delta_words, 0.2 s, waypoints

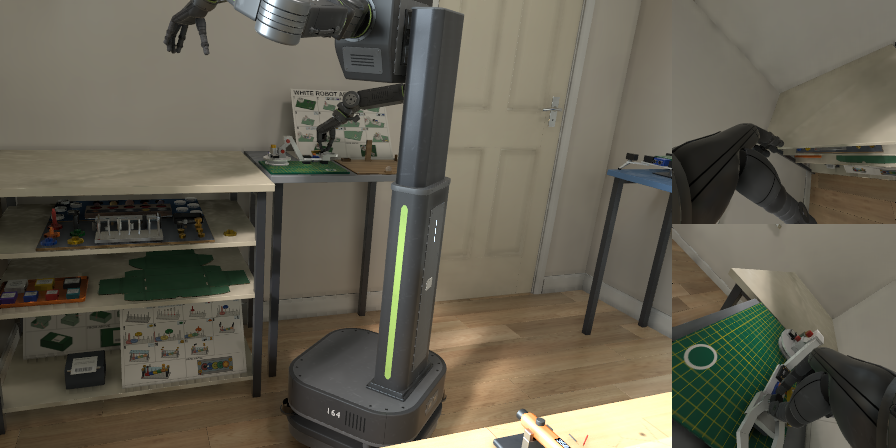R -23 334 2083, -4 99 9, -95 -1 -31, 3, tips 13 27 105, 13 49 106, 5 37 55, -9 35 49, -18 34 44. L -359 9 1443, 0 100 0, 86 0 -50, 81, tips 13 10 103, 18 -89 104, 3 -90 105, -11 -90 102, -24 -88 86. Base. Camera 1205, 2 29 96, 100 -6 0

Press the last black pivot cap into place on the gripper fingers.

R left 1 near 2 tipaway 5 tipleft 2 close 3t501508498i501492497m500500501r500500500l500500500 L right 0 B500500500
